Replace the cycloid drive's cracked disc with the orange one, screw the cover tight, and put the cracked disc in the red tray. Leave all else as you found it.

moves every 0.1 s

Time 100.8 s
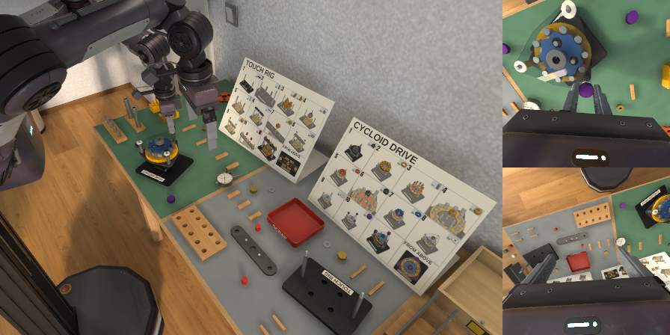C543 R470615409500600500455500589110e425544348 L428680499500600500470500595024e366585529

L500499499500488499500
hold
hold
hold
hold
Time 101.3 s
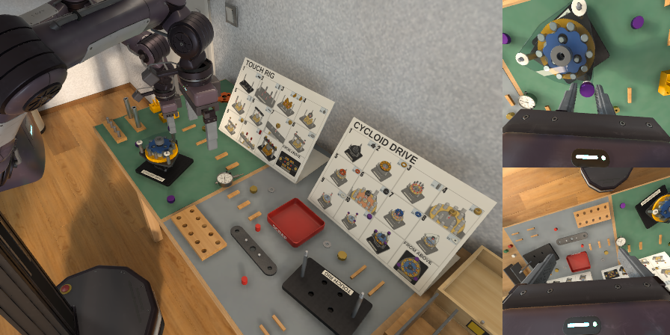C543 R470615409500600500455500589110e425544348 L429680499500600500466500594031e366585529

hold
L499500500500524500500e503493497
L499500499500549500500
L499499499500557500500
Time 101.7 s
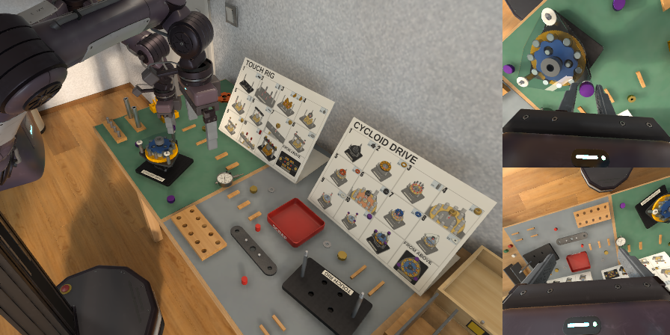C543 R470615409500600500455500589110e425543348 L429680499500600500512500599031e366583529

L498499499501557500500e505490494
L499499500501558500500
L499499500500558500500e504486493
L499499500500557500500
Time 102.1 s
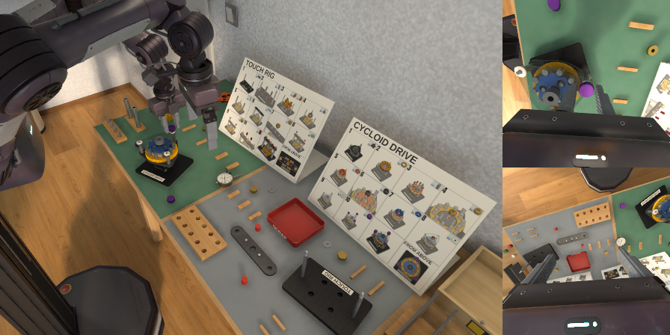C543 R470615409500600500455500589110e425543348 L429680499500600500584500554031e367578527

L499499500500557500500
L499500500500557500500e503498497
L499499500501558500500e502503500
L499499500501557500500
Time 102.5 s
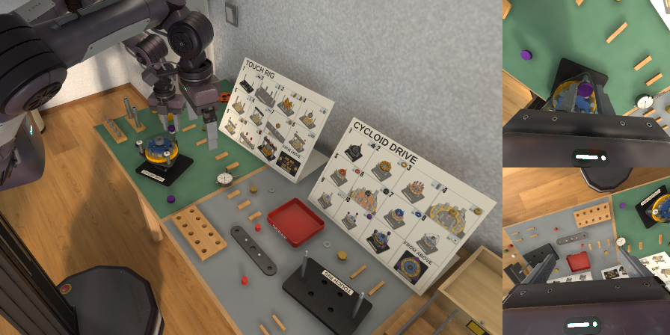C543 R470614409500600500455500589110e425543348 L429680499500600500595500469031e367576525

L498500500500557500500e501499499
L498499499500558500500e501501499
L499499499500557500500e501505501
L499499500500557500500
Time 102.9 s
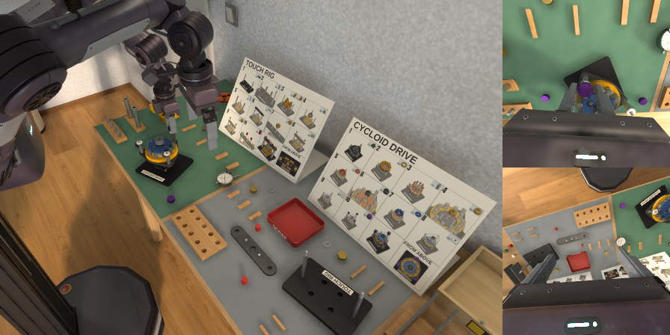C543 R470614409500600500455500589110e425543348 L429680499500600500538500407031e367576525

L499500501500557500500e502501499
L499499500500558500500
L499499500500558500500e502501499
L499499499501557500500
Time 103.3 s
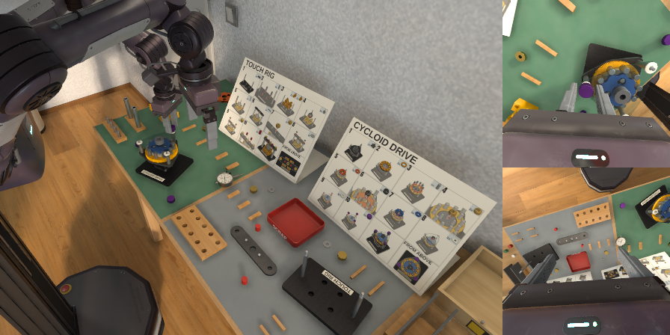C543 R470615409500600500455500589110e425543348 L429680499500600500453500412031e368575525

L498500499500557500500e502503500
L499499499500558500500e501505501
L499500501500557500500e501503500
L499499500500557500500
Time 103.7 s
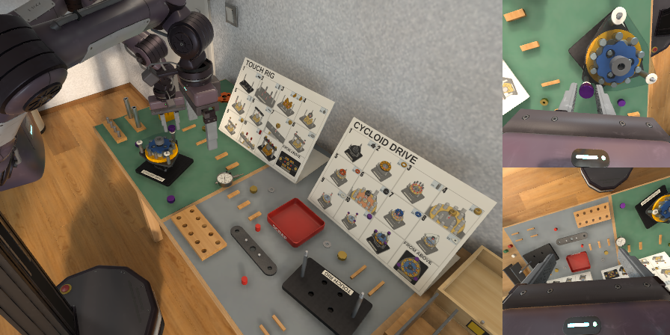C543 R470615409500600500455500589110e425544348 L429680499500600500402500480031e368575525

L499499500500553500469
L499499499500534500500
hold
hold
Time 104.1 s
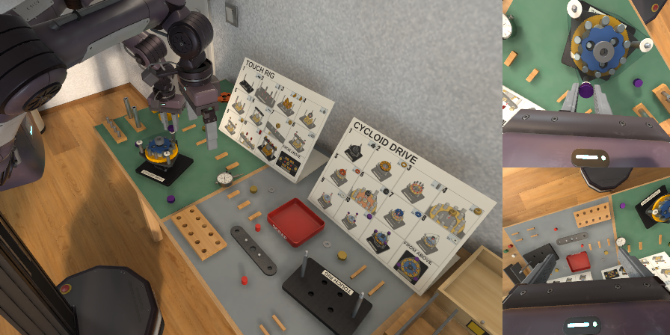C543 R470615409500600500455500589110e425543348 L428680499500600500402500521024e368572524

L500499500500500499500
hold
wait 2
L500499500500475499500
L500499500500451499500
